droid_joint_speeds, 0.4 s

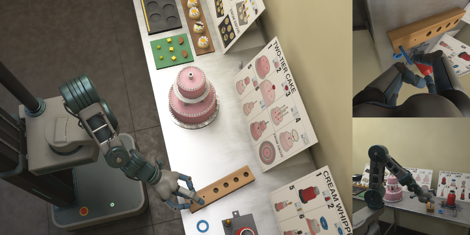R joints 10 62 0 143 -24 -4 -27, 478 -360 922, 58 -45 -68, 54 -42 74, 15, tips 0 28 121, 22 0 157, 0 63 158, -22 0 157. Torso joints 527. Base. Camera 471 -631 2286, 2 40 -92, 97 -21 -7

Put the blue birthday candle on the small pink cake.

[-0.14, 0.18, 0.26, -0.07, -0.03, -0.16, -0.11, 0.90, 0.000, 0.000, 0.000, 0.000, 0.000, 0.000, 0.000, 0.000, 0.000, 0.000, 0.000, 0.000, -0.001, 0.000, 0.000, 0.000]
